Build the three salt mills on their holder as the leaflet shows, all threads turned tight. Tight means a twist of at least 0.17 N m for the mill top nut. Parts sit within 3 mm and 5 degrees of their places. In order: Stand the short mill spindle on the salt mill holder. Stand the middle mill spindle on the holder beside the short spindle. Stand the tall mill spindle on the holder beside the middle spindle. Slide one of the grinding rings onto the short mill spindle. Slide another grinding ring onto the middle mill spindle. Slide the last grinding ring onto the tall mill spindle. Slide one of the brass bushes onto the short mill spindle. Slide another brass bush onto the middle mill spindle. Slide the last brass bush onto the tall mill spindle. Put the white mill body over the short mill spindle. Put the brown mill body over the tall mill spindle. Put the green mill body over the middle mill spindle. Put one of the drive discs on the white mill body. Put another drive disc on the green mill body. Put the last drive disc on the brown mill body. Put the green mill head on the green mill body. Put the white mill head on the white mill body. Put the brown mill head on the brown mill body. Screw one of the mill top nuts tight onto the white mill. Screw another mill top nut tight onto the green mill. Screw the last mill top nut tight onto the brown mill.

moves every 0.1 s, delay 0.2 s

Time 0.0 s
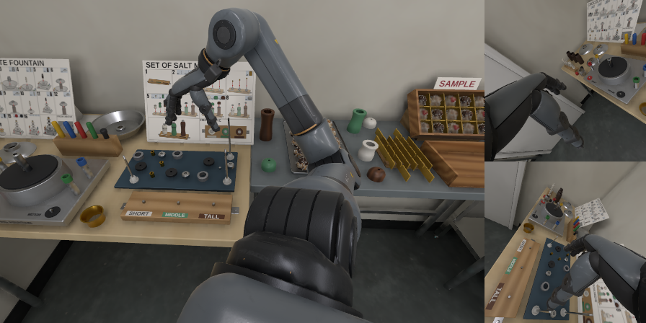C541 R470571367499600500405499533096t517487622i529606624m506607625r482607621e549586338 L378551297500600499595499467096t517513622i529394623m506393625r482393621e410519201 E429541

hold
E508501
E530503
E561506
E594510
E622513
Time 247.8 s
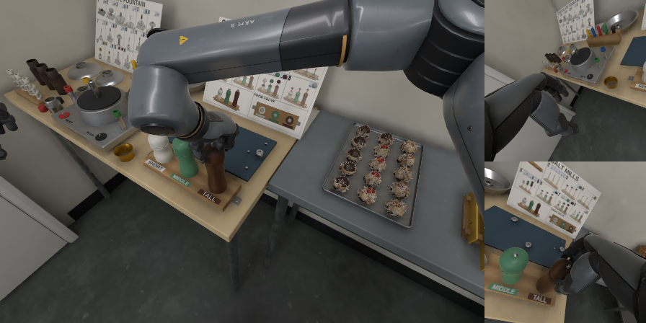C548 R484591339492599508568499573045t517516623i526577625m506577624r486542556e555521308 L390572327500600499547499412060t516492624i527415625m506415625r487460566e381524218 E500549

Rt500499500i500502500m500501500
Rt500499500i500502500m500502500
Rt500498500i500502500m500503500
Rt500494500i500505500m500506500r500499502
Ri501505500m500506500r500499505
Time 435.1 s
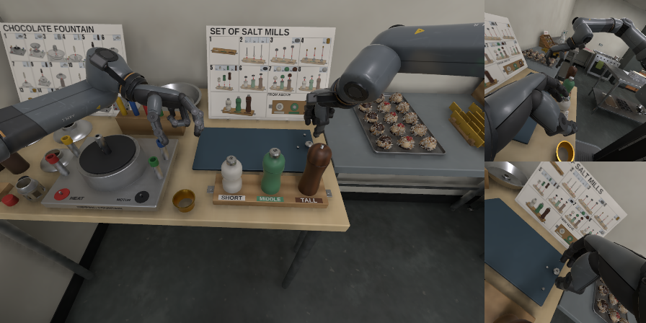C548 R549599369501600500492500600032t517523624i526571625m506571625r487540566e606518282 L464583343535556425409500458056t516490624i527417625m506417624r487460567e395558291 E500549

R522534524 L452482484505500502500
R509531516501501500500 L452482484506500503500
R495525506501501500500 L454482484505500503500
R491514501 L460485486504501502500
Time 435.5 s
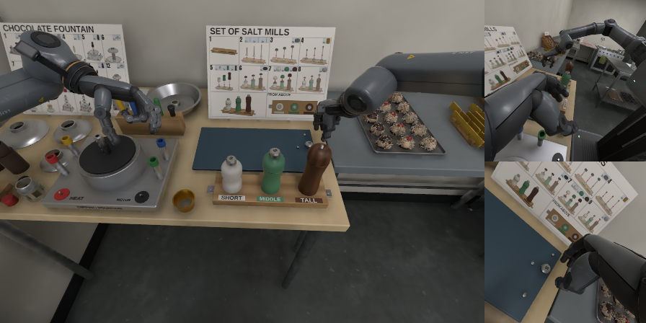C548 R559613380501600500495500600032t517523624i526571625m506571625r487540566e605526288 L443575336533564430410501457056t516490624i527417625m506417624r487460567e384549278 E500549

R495504500 L469488490503501502500
R500500500 L484494495
hold
L501500500500500500500
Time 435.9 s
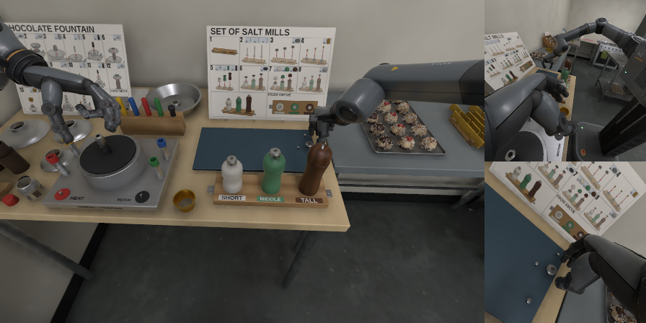C548 R557618381501600500496500600032t517523624i526571625m506571625r487540566e603529292 L428570331531569434410500457056t516490624i527417625m506417624r487460567e380543269 E500549

hold
hold
hold
R499500500
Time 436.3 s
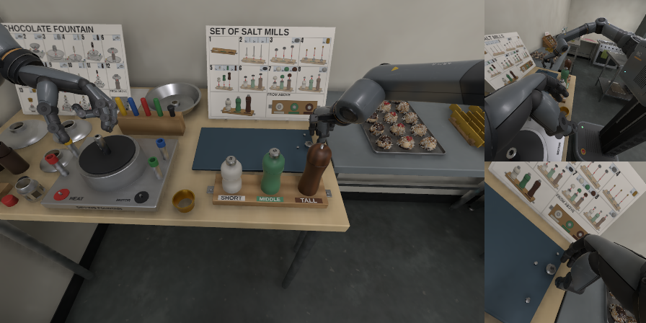C548 R557618381501600500496500600032t517523624i526571625m506571625r487540566e602529292 L427569331531569434410500457056t516490624i527417625m506417624r487460567e379543268 E500549

R495504500
R488510501
R486515502500501501500
R490517501
